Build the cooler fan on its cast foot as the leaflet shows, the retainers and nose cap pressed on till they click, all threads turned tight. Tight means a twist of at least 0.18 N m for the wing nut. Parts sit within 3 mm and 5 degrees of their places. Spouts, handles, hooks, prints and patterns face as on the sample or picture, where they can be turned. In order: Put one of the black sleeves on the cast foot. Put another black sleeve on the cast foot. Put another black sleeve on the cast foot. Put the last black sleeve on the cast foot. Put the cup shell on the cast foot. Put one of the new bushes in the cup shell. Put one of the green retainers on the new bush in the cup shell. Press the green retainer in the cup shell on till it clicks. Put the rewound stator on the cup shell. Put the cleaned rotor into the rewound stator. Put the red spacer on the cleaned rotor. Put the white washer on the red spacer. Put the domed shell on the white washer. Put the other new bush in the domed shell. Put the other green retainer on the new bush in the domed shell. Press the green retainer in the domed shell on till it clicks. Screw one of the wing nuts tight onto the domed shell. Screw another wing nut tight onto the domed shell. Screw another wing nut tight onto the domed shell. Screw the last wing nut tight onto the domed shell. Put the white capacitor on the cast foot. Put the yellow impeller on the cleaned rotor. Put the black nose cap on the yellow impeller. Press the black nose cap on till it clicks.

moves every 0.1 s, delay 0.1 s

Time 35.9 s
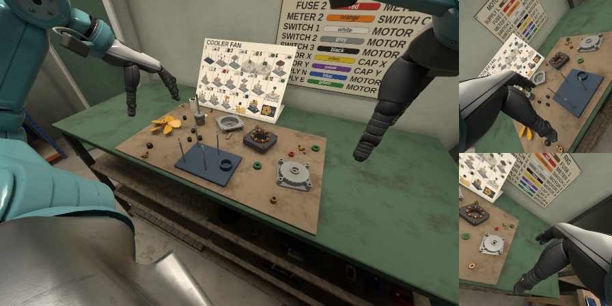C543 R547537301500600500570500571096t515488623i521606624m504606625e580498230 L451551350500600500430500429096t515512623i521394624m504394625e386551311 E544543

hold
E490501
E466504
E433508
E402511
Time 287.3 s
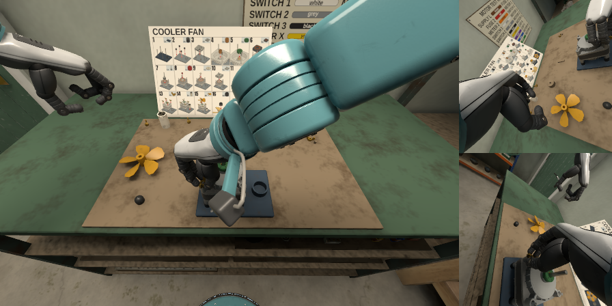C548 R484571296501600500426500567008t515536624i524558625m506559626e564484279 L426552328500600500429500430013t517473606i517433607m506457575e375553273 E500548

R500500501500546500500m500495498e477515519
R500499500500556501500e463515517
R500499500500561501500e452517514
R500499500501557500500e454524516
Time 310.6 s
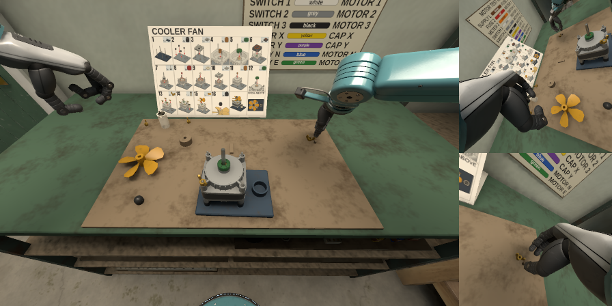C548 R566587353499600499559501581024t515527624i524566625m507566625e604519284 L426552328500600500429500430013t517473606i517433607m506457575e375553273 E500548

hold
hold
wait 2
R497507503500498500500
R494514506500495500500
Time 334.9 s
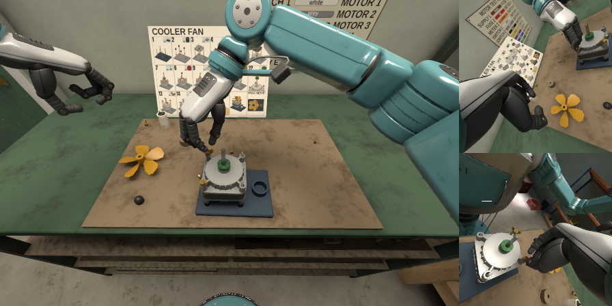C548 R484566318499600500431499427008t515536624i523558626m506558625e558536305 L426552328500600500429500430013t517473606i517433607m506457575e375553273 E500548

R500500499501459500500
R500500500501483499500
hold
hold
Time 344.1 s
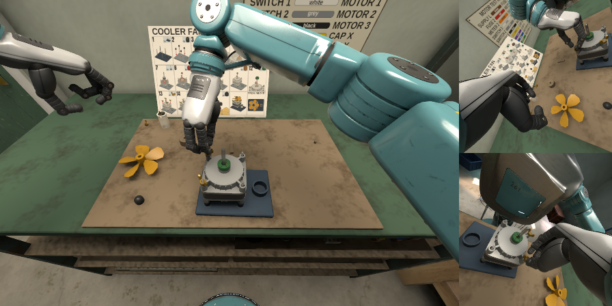C548 R484569317500600500463500407007t515536625i523558626m506558625e547533304 L426552328500600500429500430013t517473606i517433607m506457575e375553273 E500548

R501505500500546500500e552504502
R502501500500560500500e563500498
R501500500500563500500m501498500
R500500500500559501500
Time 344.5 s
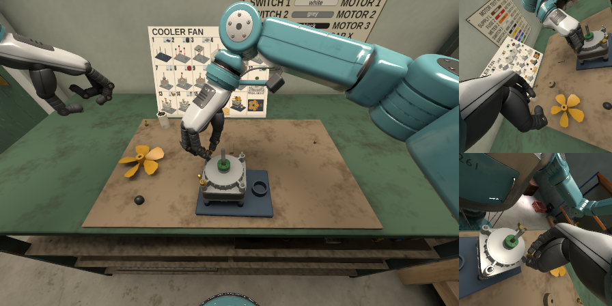C548 R484571318501600500410501457009t515535625i523558626m506560626e569533304 L426553328500600500429500430013t517473606i517433607m506457575e375553273 E500548

R500500500500554501500t500501499e536472487
R500500500500550501500m500497499
R500499500500547501500
R500499499500546501500m499496499
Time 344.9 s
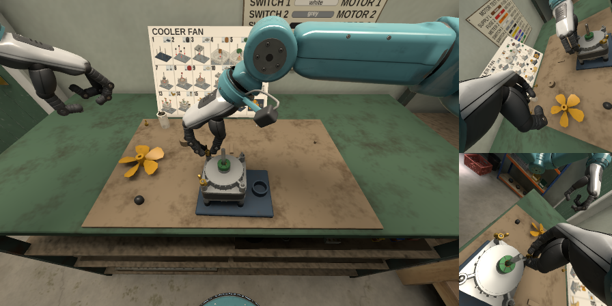C548 R484571317501600500404501528010t515535624i523558626m507559626e578520299 L426552328500600500429500430013t517473606i517433607m506457575e375553273 E500548

R500500499500546501500
R500500499500547500500e481482498
R500500500500550500500t501502500m499496498e472491503
R499500500500555501500
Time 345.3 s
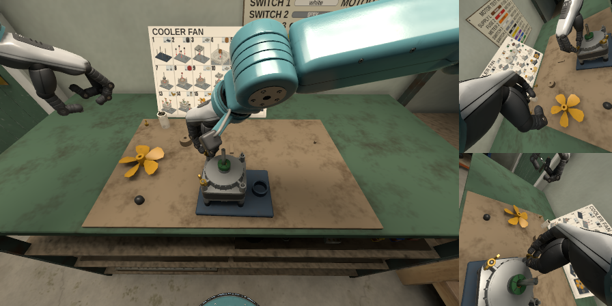C548 R484571317501600500442500581009t515535624i523558626m506559626e571511297 L426553328500600500429500430013t517473606i517433607m506457575e375553273 E500548

R499500500500560500500t501503500e448481497
R499500500500563500500
R499499500500564500500t501503499e441499497
R500499500500564500500t501504499m500497498
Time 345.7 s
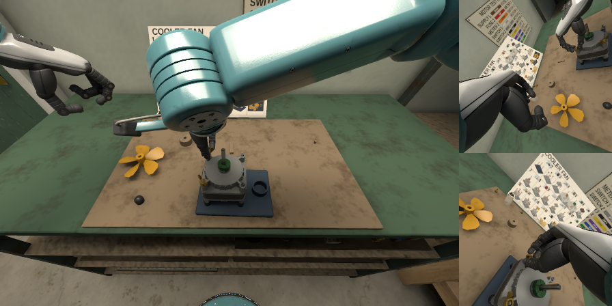C548 R484571318500600500525500597009t515534625i523558626m506558625e550506296 L426552328500600500429500430013t517473606i517433607m506457575e375553273 E500548

R500498499500552499500
R499491499500509499500t501505499e491496496
R500485499499466500500e528488499
R502488499500443500500t501502499m500497499e550492503
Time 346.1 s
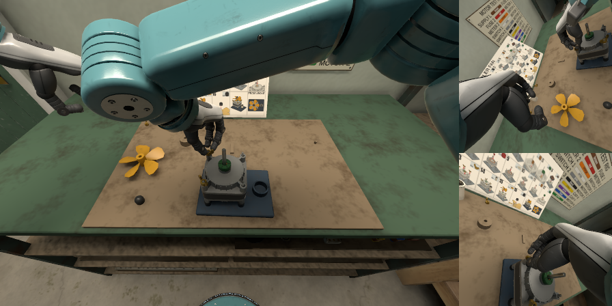C548 R484568317500600500543500590005t515538624i523558626m506556624e545505295 L426553328500600500429500430013t517473606i517433607m506457575e375553273 E500548

R501495499500438500500t500499500m500501501e556504506
R500500500500438500500t500498501m500502502e560515507
R500500500499439500500
R501500500499443500500m500502501
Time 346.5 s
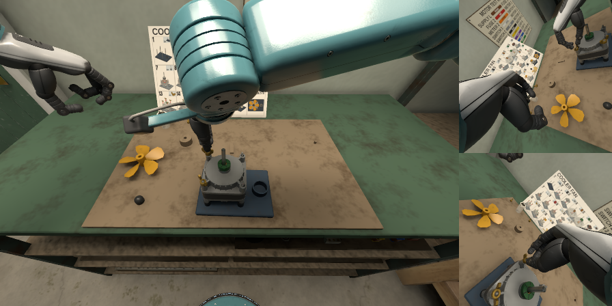C548 R484566317501600500458500591006t515536625i523558626m506557625e568510298 L426552328500600500429500430013t517473606i517433607m506457575e375553273 E500548

R500500501499446501500t500499500
R500501501499449501500e526527503
R500501501500450501500
R500500501500450501500
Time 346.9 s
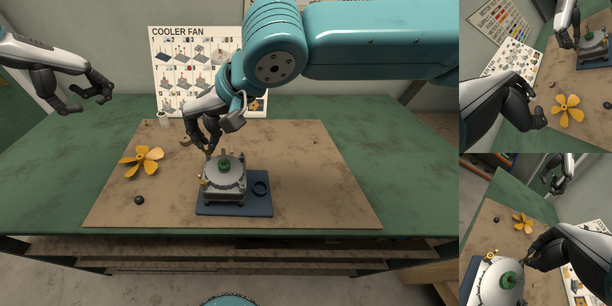C548 R484566317500600500408500538008t515536625i523558626m506558626e579521299 L426552328500600500429500430013t517473606i517433607m506457575e375553273 E500548

R500500501500449500500
R500500501500448500500
R500500500501444500500
R500501500501440500500e452513509
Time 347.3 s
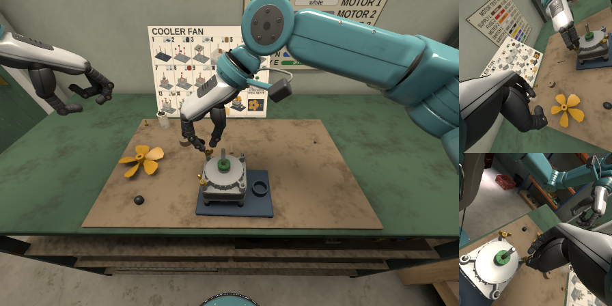C548 R484566318500600500406500465008t515536625i523558626m506558626e570534304 L426552328500600500429500430013t517473606i517433607m506457575e375553273 E500548

R499501500500438500500
R499500500500439500500e436495500
R499500499500457500500
R500499500501481499500
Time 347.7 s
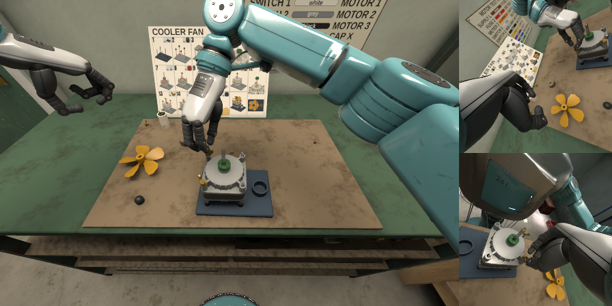C548 R484566317499600499458498409008t515536625i523558626m506558626e548534305 L426553328500600500429500430013t517473606i517433607m506457575e375553273 E500548

R501500500
hold
hold
R500509500501498500500e500498501
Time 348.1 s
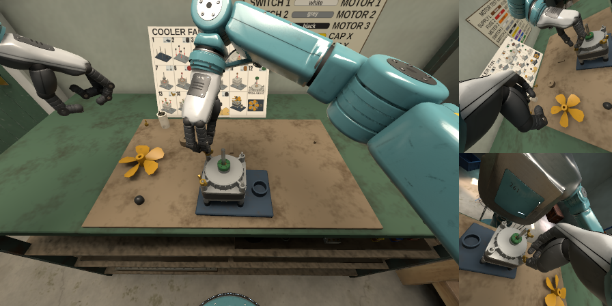C548 R484566317500600499462499408008t515536625i523558626m506558626e547534304 L426553328500600500429500430013t517473606i517433607m506457575e375553273 E500548

R500517500501500500500e505499501
R500514501500521500500e527501502
R500505501500546500500e550503502
R502500500500560500500e562499498
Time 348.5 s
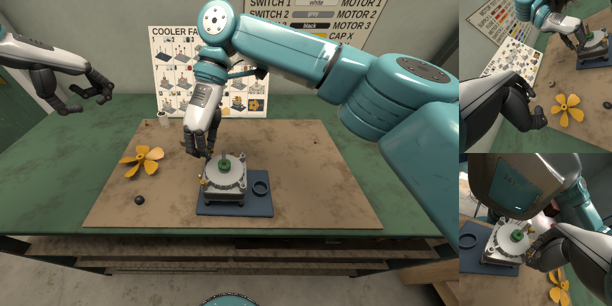C548 R484571318500600500437501422009t515535625i523558626m506560626e557534305 L426553328500600500429500430013t517473606i517433607m506457575e375553273 E500548

R501500500500563500500m500498499
R501500500500559501500
R501499500500554501500e536472487
R500499500500550501500t500501500m500496499
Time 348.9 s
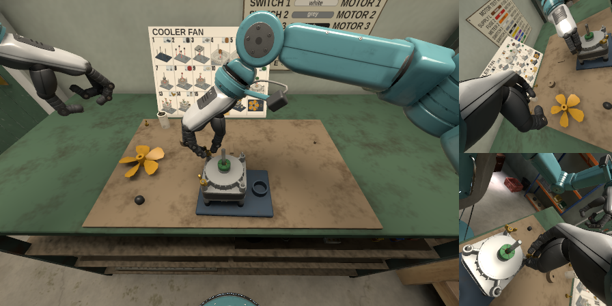C548 R484571318501600500400501494010t515535625i523558626m506560626e576527301 L426553328500600500429500430013t517473606i517433607m506457575e375553273 E500548

R500499500500547501500t500502499m500496498
R500499499500546501500m500496498
R500500499500546501500m500496498
R500500499500547501500e480483498
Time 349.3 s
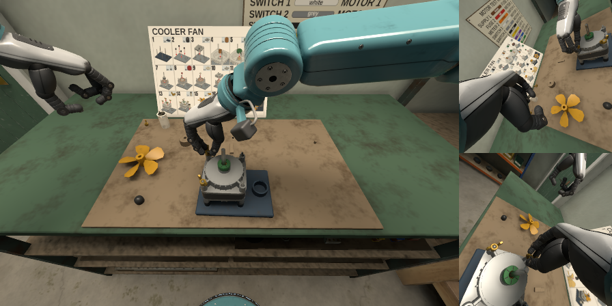C548 R484571317501600500418501557009t515535624i523558626m507559626e576513297 L426552328500600500429500430013t517473606i517433607m506457575e375553273 E500548

R500499500500549500500
R499499500500555500500
R499499500501560500500t501502500m499495499
R499499500501563500500
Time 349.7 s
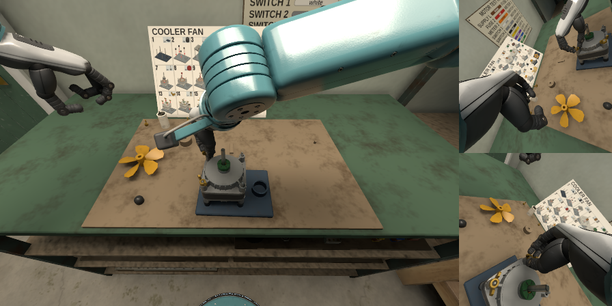C548 R484571317500600500480500598009t515534624i523558626m507559626e561507297 L426552328500600500429500430013t517473606i517433607m506457575e375553273 E500548

R499499500500564500500t501503499m499495498e441501498
R499500500500564499500t501504499m500496498e446521504
R499498499500552499500
R499491499500509499500t502505499m500497498
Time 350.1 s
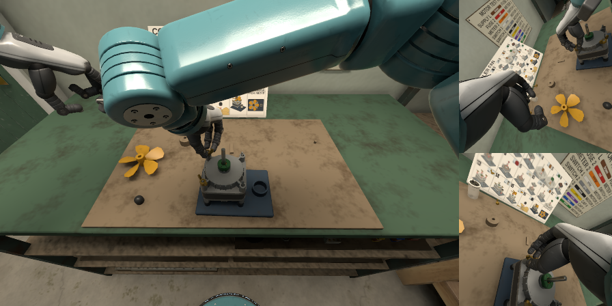C548 R484571317500600500560500580009t514534625i523558626m506557625e541511297 L426552328500600500429500430013t517473606i517433607m506457575e375553273 E500548

R500485499500466500500t502505499e528489500
R501488498500443500500t501502500m500498499e549492503
R501495499500438500500t500499501m500501501e556508507
R500500500499438500500t499498501m500503502e557518507
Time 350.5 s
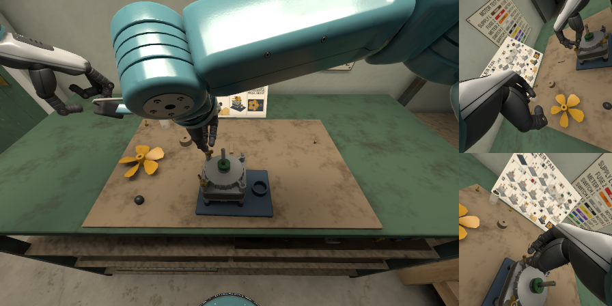C548 R484566317500600500500500600004t516538624i523558626m506555624e557510298 L426552328500600500429500430013t517473606i517433607m506457575e375553273 E500548

R501500501499439500500m500503501
R501499500500441500500t500499500
R501501500500444501500
R500501501499448501500
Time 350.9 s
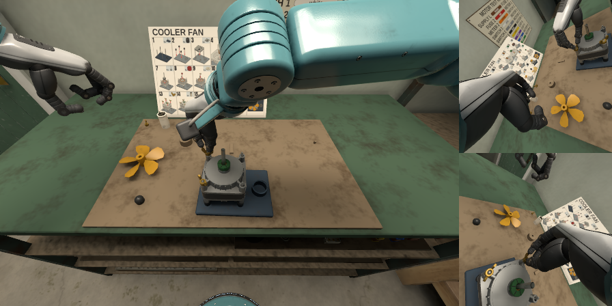C548 R484567317501600501425500567007t515536625i523558626m506558625e576520300 L426553328500600500429500430013t517473606i517433607m506457575e375553273 E500548

R500500502499450500500
R500500501500450500500e500522505
R500500501500450501500
R500500501500450501500
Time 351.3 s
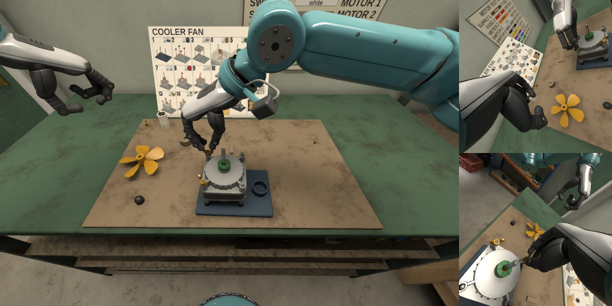C548 R484566317500600500400500502007t515536625i523558626m506558625e577530302 L426552328500600500429500430013t517473606i517433607m506457575e375553273 E500548

R500501501500446500500
R499501500501441500500e451510509
R499500500501438500500
R499500499501439500500e438493500
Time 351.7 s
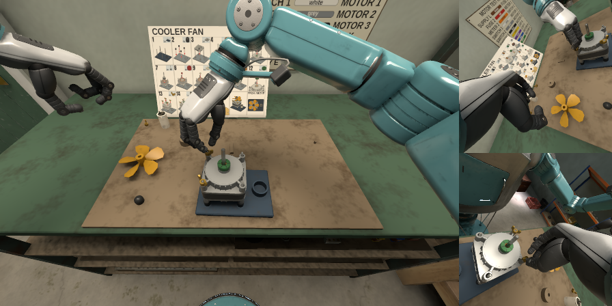C548 R484566318499600500430499429007t515536625i523558626m506558625e559536305 L426552328500600500429500430013t517473606i517433607m506457575e375553273 E500548

R500500499500457499500
R500500500500481499500
hold
hold
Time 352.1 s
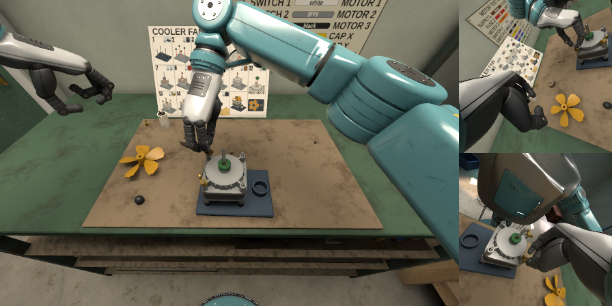C548 R484566318499600499462499408007t515536625i523558626m506558625e547534305 L426552328500600500429500430013t517473606i517433607m506457575e375553273 E500548

R500500500501500499500
R500503500501499499500e500497500
R500511500501497500500e500498500
R500515500500505500500e510500501
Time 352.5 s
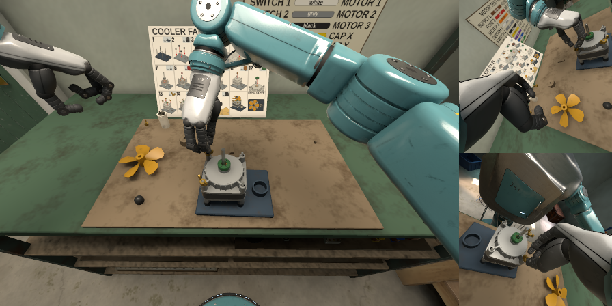C548 R484568318500600500463500407007t515536625i523558626m506558625e547534304 L426552328500600500429500430013t517473606i517433607m506457575e375553273 E500548

R500511500500529500500
R501504500500552500500
R502500500500562500500
R501500500500561501500
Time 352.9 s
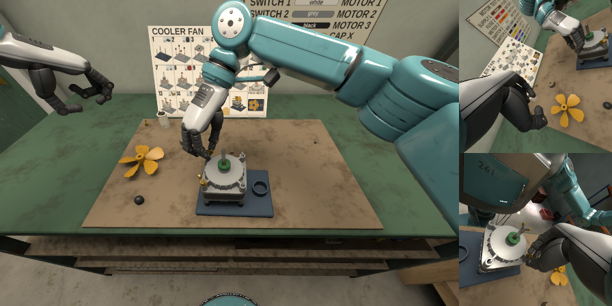C548 R484571317501600500417501444009t515535625i523558626m506560626e565534305 L426552328500600500429500430013t517473606i517433607m506457575e375553273 E500548

R500500500500557501500i501499500e543480489
R500500500500553501500m500497500
R500499500500549501500t500501499
R500499500500547501500m500496499e507463488
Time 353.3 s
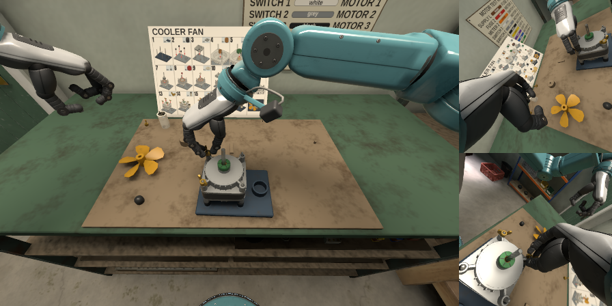C548 R484571318501600500401501517009t515535625i524558626m507559626e578524300 L426552328500600500429500430013t517473606i517433607m506457575e375553273 E500548

R500500500500545501500i499500500
R500500499500546501500t500502499e488480497
R500500499500548500500e480490502
R500500500500552500500
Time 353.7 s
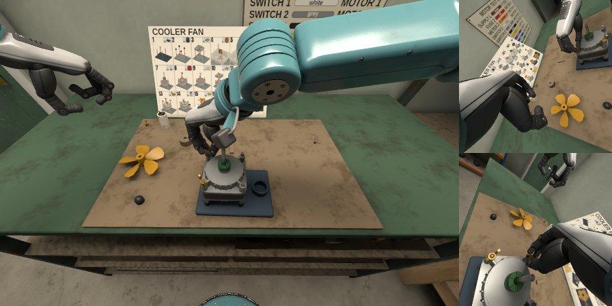C548 R484571317501600500432500573008t515535624i524558626m507559626e574514298 L426553328500600500429500430013t517473606i517433607m506457575e375553273 E500548

R499500500500557500500m499496498
R499500500500561500500t501502500e446481497
R499500500500563501500t501503500
R499500500500564500500e443503498
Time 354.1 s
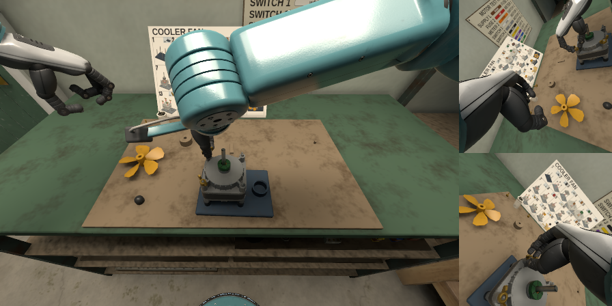C548 R484571318500600500509500600010t514534624i523558626m506558625e554508297 L426553328500600500429500430013t517473606i517433607m506457575e375553273 E500548

R499500499500563500500
R499496499500541499500t502505499
R500488499500495499500t502505499m500496498
R500485499500457500500t502505499
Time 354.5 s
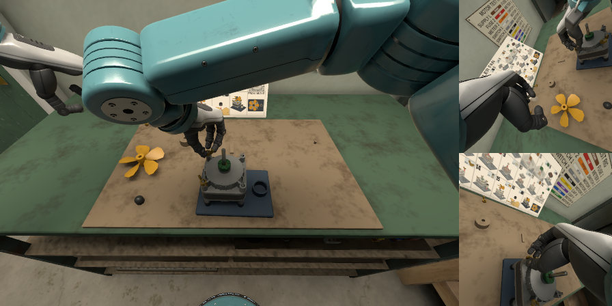C548 R484569317501600500555499583007t515536624i523558626m506558625e542510297 L426553328500600500429500430013t517473606i517433607m506457575e375553273 E500548

R501490499500440501500
R501497500499438500500t500499500m500501500e558508506
R500500500499438500500t499497501m500503502
R500500500500439500500
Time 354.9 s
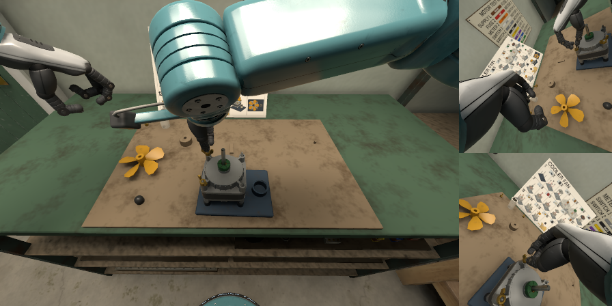C548 R484567317501600500472500596005t516538624i523558626m506556624e564512299 L426553328500600500429500430013t517473606i517433607m506457575e375553273 E500548

R501500500500442501500e545525501
R501500501499445501500
R500500501499448501500
R500500501499450501500
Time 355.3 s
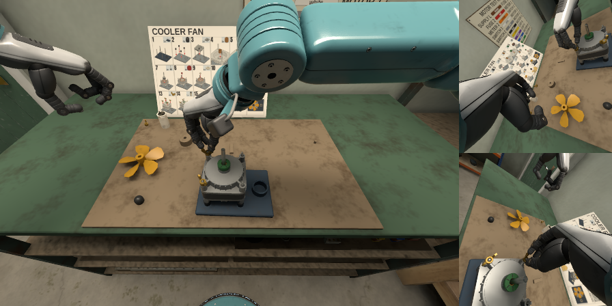C548 R484566317500600500412500547007t515536625i523558626m506558626e578523300 L426552328500600500429500430013t517473606i517433607m506457575e375553273 E500548

R500501501500450500500e495525507
R500500501500450500500
R499500501500449500500
R499501501500445500500e463517509
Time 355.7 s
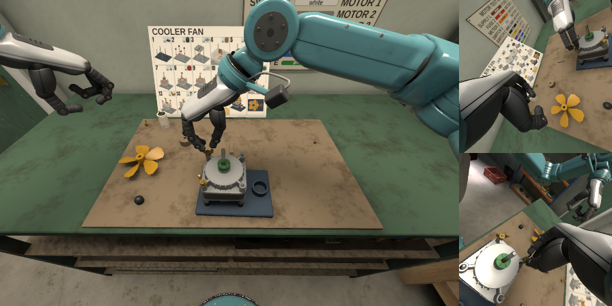C548 R484566318500600500402500478007t515536625i523558626m506558626e573533303 L426552328500600500429500430013t517473606i517433607m506457575e375553273 E500548

R499501500501440500500
R499500500501438500500
R500500499500443500500e441494499
R500500499500464500500
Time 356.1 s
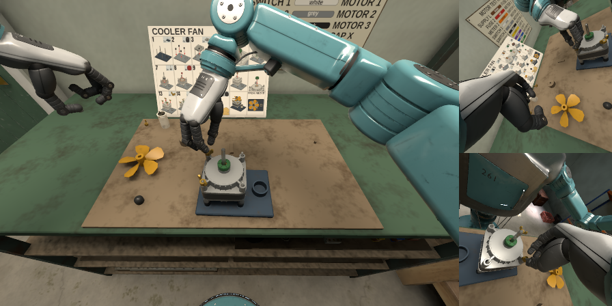C548 R484567317499600499451499413007t515536625i523558626m506558626e551535305 L426552328500600500429500430013t517473606i517433607m506457575e375553273 E500548

hold
hold
hold
R498500501500499499500
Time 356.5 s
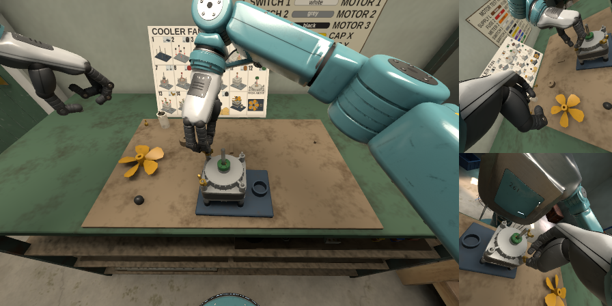C548 R484566317499600500462499408007t515536625i523558626m506558626e547534304 L426552328500600500429500430013t517473606i517433607m506457575e375553273 E500548

R490501502500494500500e482492496
R484502503500490500500e471488492
R487506502501492500500e478492494
R494510500e491499499
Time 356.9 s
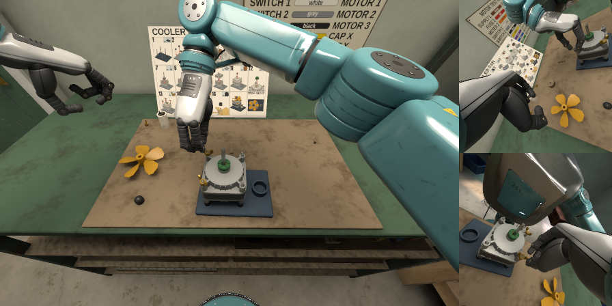C548 R480568318500600499471499404007t515536625i523558626m506558626e539531303 L426553328500600500429500430013t517473606i517433607m506457575e375553273 E500548

R500509501e500501501
R501506501500502500500e504500501
R502503505500513500500e516499503
R504502508500526500500e531501506
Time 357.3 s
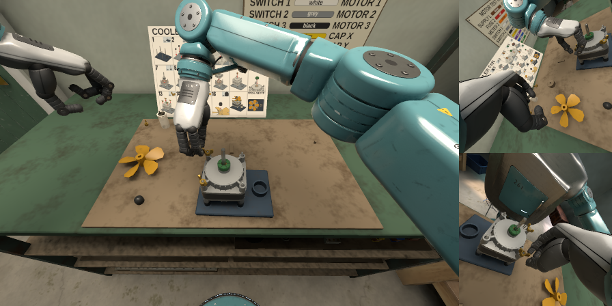C548 R480570319500600500465500406007t515536625i523558626m506558626e541531303 L426552328500600500429500430013t517473606i517433607m506457575e375553273 E500548

R507500509500538500500e545504507
R508500508500544500500i500498499e554502504
R508500506500541500500e550497500
R508501504500535500500i499494498e541494497
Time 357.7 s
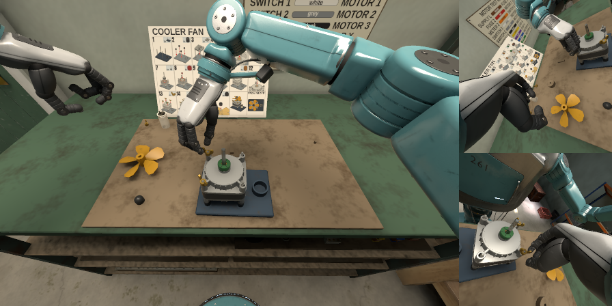C548 R482570322500600500421500439010t515536625i525563627m506558626e560531305 L426552328500600500429500430013t517473606i517433607m506457575e375553273 E500548

R507501503500531500500i499492498e535493495
R508501503500529501500i498491497e531490494
R508500502500529500500i498490497
R509500501500530500500i498489497
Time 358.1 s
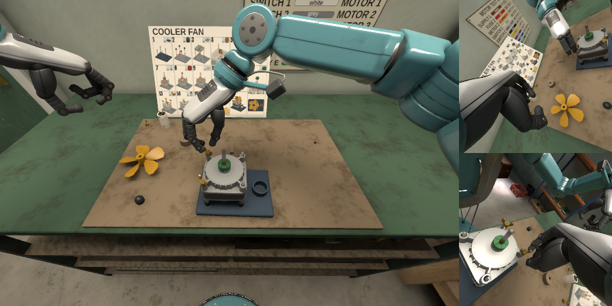C548 R484570322500600500403500477010t515536625i525563627m506558626e572527302 L426552328500600500429500430013t517473606i517433607m506457575e375553273 E500548

R509500500500530500500i498488497
R509501500500527500500i497486496
R507501500500517500500i497484495
R505501500500507500500i496483494
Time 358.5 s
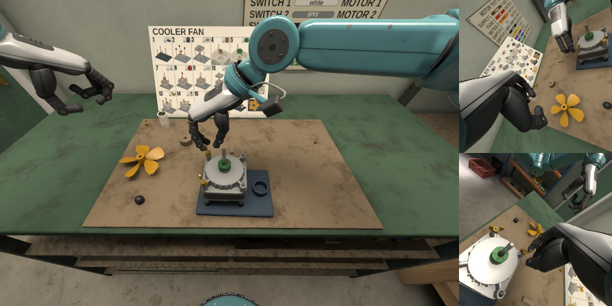C548 R486570322499600500401499513010t515536625i525564627m506558626e579520299 L426552328500600500429500430013t517473606i517433607m506457575e375553273 E500548

Ri496483494
Ri496482494
Ri497482493
Ri497481493
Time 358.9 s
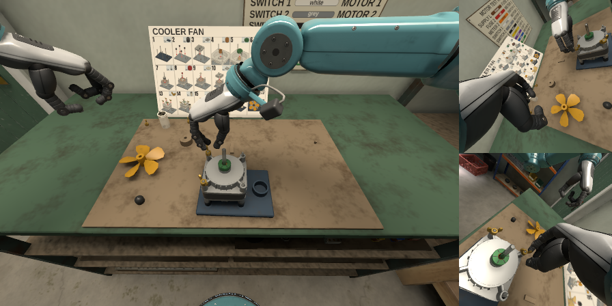C548 R486570321499600500401499514010t515536625i524562626m506558626e580520299 L426553328500600500429500430013t517473606i517433607m506457575e375553273 E500548

hold
Ri496481492
Ri496480492
hold
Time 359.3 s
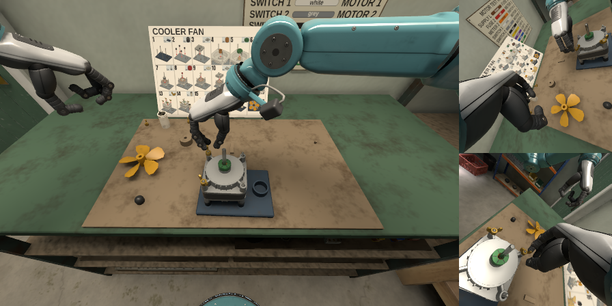C548 R486571321499600500401499514009t515535625i524561626m506558626e580520299 L426553328500600500429500430013t517473606i517433607m506457575e375553273 E500548

Ri497480492
Ri497480492
hold
Ri495480491
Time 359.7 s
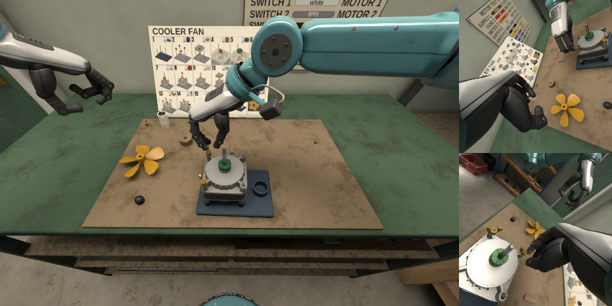C548 R486571322498600500401499514008t515535625i526559626m506558626e580520298 L426553328500600500429500430013t517473606i517433607m506457575e375553273 E500548

hold
hold
Ri495480491
hold
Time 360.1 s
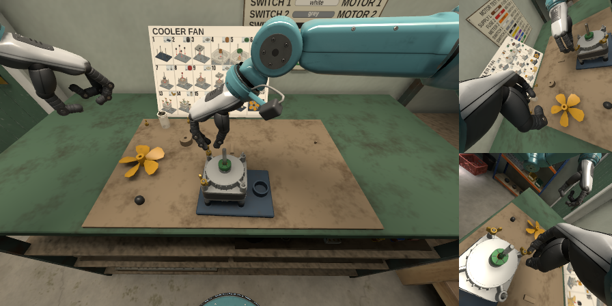C548 R486571322499600500401499514008t515535625i525558625m506558626e580520298 L426553328500600500429500430013t517473606i517433607m506457575e375553273 E500548

hold
hold
hold
hold
